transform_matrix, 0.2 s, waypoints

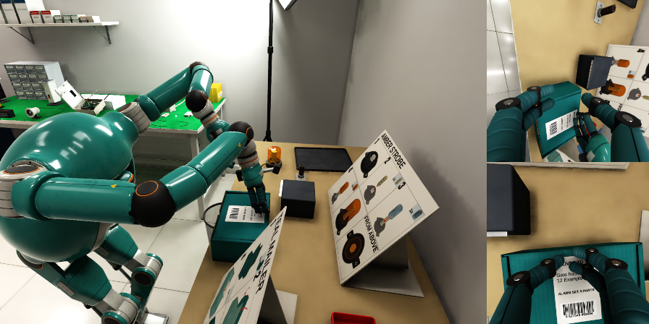R 610 12 99, 29 -6 -95, 4 -100 7, 8, tips 0 -14 145, 12 15 147, -12 9 145. L 498 166 170, 56 -6 -83, 83 5 56, 39, tips 0 29 146, 12 -28 146, -12 -27 147. Base. Camera 691 -655 615, -18 86 -48, 98 19 -2
right matrix: 0.956 0.042 0.292 0.610 0.061 -0.997 -0.057 0.012 0.289 0.073 -0.955 0.099; gripper: 0.008; thumb: 0.000 -0.014 0.145; index: 0.012 0.015 0.147; middle: -0.012 0.009 0.145
left matrix: -0.005 0.830 0.558 0.498 0.997 0.046 -0.060 0.166 -0.075 0.556 -0.828 0.170; gripper: 0.039; thumb: 0.000 0.029 0.146; index: 0.012 -0.028 0.146; middle: -0.012 -0.027 0.147
base: 0.000 0.000 0.000

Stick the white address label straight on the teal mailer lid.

right matrix: 0.955 0.040 0.293 0.612 0.060 -0.996 -0.061 0.010 0.289 0.076 -0.954 0.096; gripper: 0.016; thumb: 0.000 -0.019 0.147; middle: -0.012 0.015 0.147
left matrix: -0.005 0.830 0.557 0.499 0.997 0.046 -0.060 0.167 -0.076 0.555 -0.828 0.170; index: 0.012 -0.028 0.147; middle: -0.012 -0.028 0.147
